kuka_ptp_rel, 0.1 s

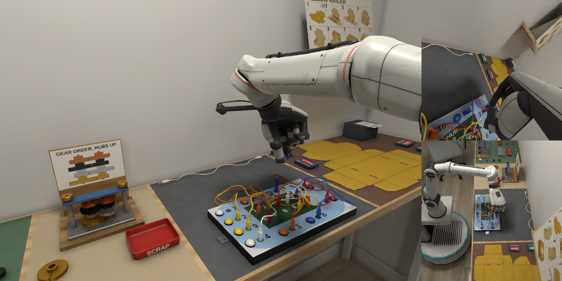R joints 6 9 86 -68 90 28, 591 -199 123, -23 -18 -96, 52 -85 3, 0, tips 25 54 155, 26 77 157, 10 64 89, -14 61 80, -31 59 72. Torso joints 296. Base. Camera 90 313 419, 84 -44 -31, -48 -88 -3

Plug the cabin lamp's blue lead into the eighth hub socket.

PTP_REL {A1 -1.67, A2 -1.12, A3 1.86, A4 -2.26, A5 1.82, A6 -2.14}
GRIP(0.2)
